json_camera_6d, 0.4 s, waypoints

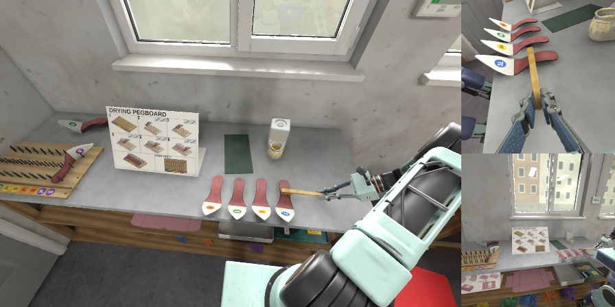R 387 175 794, -77 33 55, 13 -75 64, 13. Base. Head 6 49. Camera 757, 0 -66 -75
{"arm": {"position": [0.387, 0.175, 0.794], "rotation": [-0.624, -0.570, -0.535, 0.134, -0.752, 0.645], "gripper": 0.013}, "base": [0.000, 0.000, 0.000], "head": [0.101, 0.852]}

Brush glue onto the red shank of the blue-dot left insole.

{"arm": {"position": [0.393, 0.144, 0.828], "rotation": [-0.610, -0.672, -0.420, 0.137, -0.611, 0.780], "gripper": 0.009}, "base": [0.000, 0.000, 0.000], "head": [0.098, 0.850]}
